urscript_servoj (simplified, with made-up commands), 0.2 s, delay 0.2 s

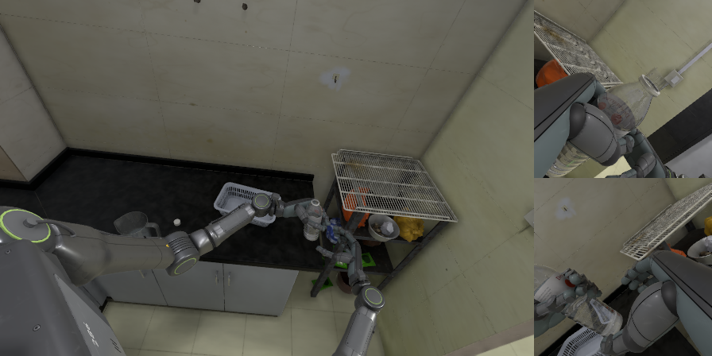R joints 38 4 49 94 -45 -15, 802 -12 254, 2 97 -23, 99 1 12, 94, tips 18 0 148, 25 112 149, 5 112 149, -15 113 145, -32 110 129. L joints 35 5 65 85 -46 6, 790 22 329, 1 -99 -13, -100 0 -8, 4, tips 15 -35 146, 24 -60 148, 5 -53 146, -14 -64 143, -33 -81 129. Torso joints 887. Camera 199 -145 1038, 58 45 -68, 68 -72 10
right: servoj([0.6604, 0.0757, 0.8485, 1.6342, -0.7771, -0.2615])
right: rq_move(44)
right: set_thumb([0.018, 0.000, 0.148])
right: set_index([0.025, 0.112, 0.149])
right: set_middle([0.005, 0.112, 0.149])
right: set_ring([-0.015, 0.113, 0.145])
right: set_little([-0.032, 0.110, 0.129])
left: servoj([0.6037, 0.0944, 1.1286, 1.4881, -0.7975, 0.1032])
left: rq_move(247)
left: set_thumb([0.015, -0.035, 0.146])
left: set_index([0.024, -0.060, 0.148])
left: set_middle([0.005, -0.053, 0.146])
left: set_ring([-0.014, -0.064, 0.143])
left: set_little([-0.033, -0.081, 0.129])
set_torso([0.887])

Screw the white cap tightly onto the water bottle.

right: servoj([0.6488, 0.0344, 0.8209, 1.7438, -0.7275, -0.3646])
right: rq_move(67)
right: set_thumb([0.018, 0.011, 0.149])
right: set_index([0.025, 0.105, 0.150])
right: set_middle([0.005, 0.109, 0.149])
right: set_ring([-0.015, 0.108, 0.145])
right: set_little([-0.032, 0.109, 0.129])
left: servoj([0.6036, 0.0950, 1.1326, 1.4811, -0.7986, 0.1081])
left: rq_move(255)
left: set_thumb([0.018, -0.049, 0.143])
left: set_index([0.024, -0.052, 0.145])
left: set_little([-0.033, -0.082, 0.129])
